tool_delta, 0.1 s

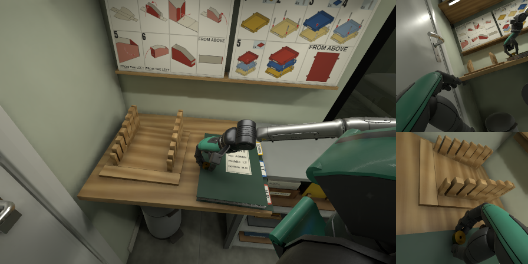R 51 489 405, 0 100 0, -75 0 67, 24, tips 15 25 124, 24 63 125, 6 64 125, -10 40 66, -21 39 60. L -270 574 -64, 27 59 76, 18 75 -64, 96, tips 15 12 123, 21 -106 124, 4 -106 125, -13 -107 122, -28 -104 102. Base. Head -38 36. Camera 1354, 3 64 77, 100 -5 0

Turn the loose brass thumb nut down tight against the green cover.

R500500500500500500482t501512498i500497498m500497498r500500498l500500500 L500500500 B500500500 E500500
